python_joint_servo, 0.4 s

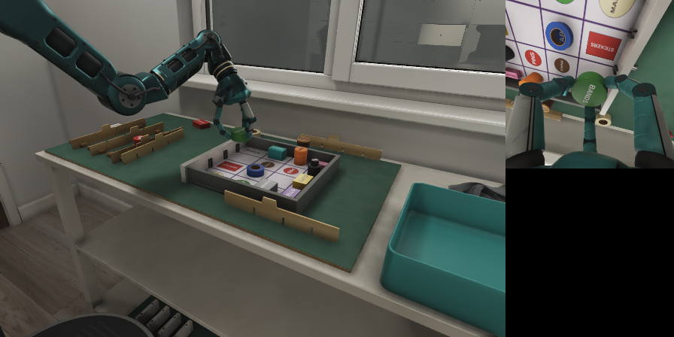R joints 14 36 81 -46 -104 -100, 555 -209 109, 15 -11 -98, 31 95 -6, 53, tips 0 -35 152, 29 17 152, -31 18 152. Torso joints 627. Base. Camera -162 -692 407, 77 47 -43, 53 -85 1
arm.servo_j([0.246, 0.623, 1.418, -0.799, -1.818, -1.740])
arm.gripper.move(0.053)
arm.move_thumb(0.000, -0.035, 0.152)
arm.move_index(0.029, 0.017, 0.152)
arm.move_middle(-0.031, 0.018, 0.152)
torso.move(0.627)
base.move(0.000, 0.000, 0.000)

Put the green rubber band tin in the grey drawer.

arm.servo_j([0.393, 0.511, 1.600, -0.891, -1.936, -1.735])
arm.gripper.move(0.038)
arm.move_thumb(0.000, -0.030, 0.151)
arm.move_index(0.025, 0.014, 0.151)
arm.move_middle(-0.025, 0.012, 0.150)
